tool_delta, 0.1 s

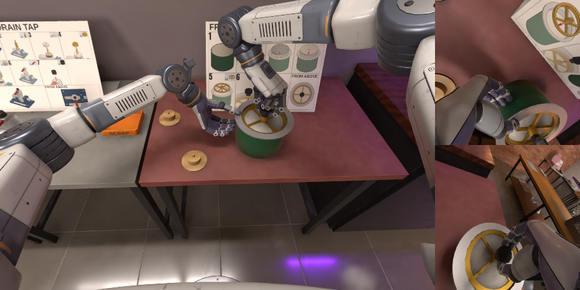R 140 384 444, 1 100 0, 80 -1 -60, 29, tips 14 24 124, 23 69 125, 6 68 125, -10 43 56, -22 42 51. L 51 440 459, 97 24 -11, 22 -97 -13, 34, tips 15 -20 125, 21 -69 125, 4 -69 125, -12 -70 122, -28 -72 109. Base. Head 0 51. Camera 533, 0 78 62, 100 0 0

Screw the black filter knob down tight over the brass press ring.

R502500502500500480504t500497500i500503500m500503500r500500500l501499501 L498487502502499499485t500470491i500500500m500500501l500500500 B500500500
